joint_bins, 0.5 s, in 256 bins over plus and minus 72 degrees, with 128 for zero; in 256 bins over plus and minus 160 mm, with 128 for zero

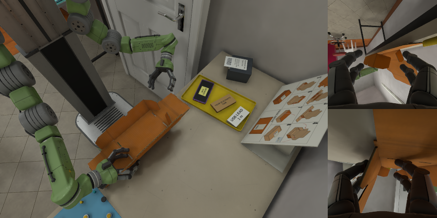R joints 14 30 15 46 99 -119 -153, 623 -117 835, 11 85 -52, -99 4 -14, 56, tips 18 -36 147, 18 36 147, -18 36 147, -18 -36 146. L joints 42 -21 49 67 112 -129 -148, 459 243 833, 46 -79 -42, 89 40 22, 91, tips 18 54 147, 18 -54 147, -18 -54 147, -18 53 147. Torso joints 653. Base. Camera 872 -138 1578, -36 34 -87, 74 68 -4

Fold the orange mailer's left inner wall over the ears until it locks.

128 128 128 128 128 128 128 140 128 128 128 128 128 128 128 128 128 128 128 128 134 129 116 125 123 131 110 185 128 128 128 128 128 128 128 128 128 128 128 128 128 128 128 128
